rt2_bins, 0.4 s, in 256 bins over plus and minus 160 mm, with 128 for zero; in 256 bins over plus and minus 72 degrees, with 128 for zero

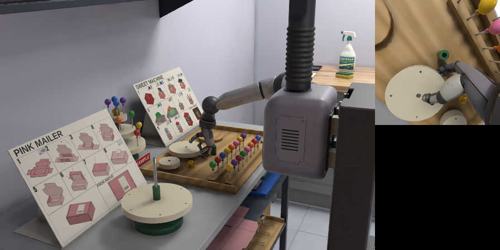R 519 -389 43, 76 0 -65, -65 0 -76, 54, tips 12 6 104, 20 73 105, 5 71 105, -8 33 55. Base. Camera -163 1025 676, 43 -84 -32, -90 -44 -3

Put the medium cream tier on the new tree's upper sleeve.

0 128 128 128 128 128 128 128 128 133 128 128 129 128 128 122 128 128 128 128 128 128 128
